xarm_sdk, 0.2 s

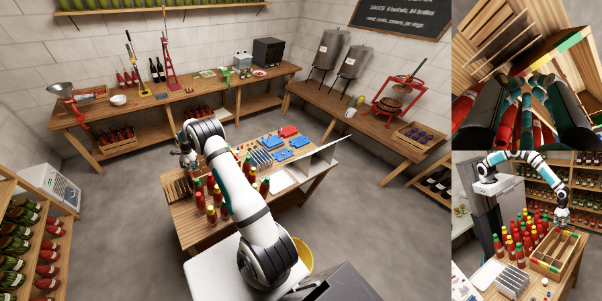R 704 32 176, 1 -1 -100, -1 -100 1, 20, tips 0 -18 147, 17 -6 147, 11 14 146, -11 15 147, -17 -6 147. Base. Camera 15 149 1010, 61 -33 -72, -47 -88 0
arm.set_servo_cartesian([704.5, 31.9, 175.5, 179.5, -0.3, -0.7])
arm.set_gripper_position(109)
arm.move_thumb(0.0, -18.3, 146.7)
arm.move_index(17.4, -5.9, 146.6)
arm.move_middle(10.6, 14.4, 146.4)
arm.move_ring(-10.7, 14.7, 146.6)
arm.move_little(-17.4, -5.7, 146.6)
base.move(0.0, 0.0, 0.0)

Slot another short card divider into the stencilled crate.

arm.set_servo_cartesian([695.5, 86.1, 169.6, 180.0, -0.1, -1.2])
arm.set_gripper_position(112)
arm.move_thumb(0.0, -18.2, 146.6)
arm.move_index(17.4, -6.2, 146.9)
arm.move_middle(10.9, 14.6, 146.6)
arm.move_ring(-11.2, 14.6, 146.6)
arm.move_little(-17.6, -5.4, 146.6)
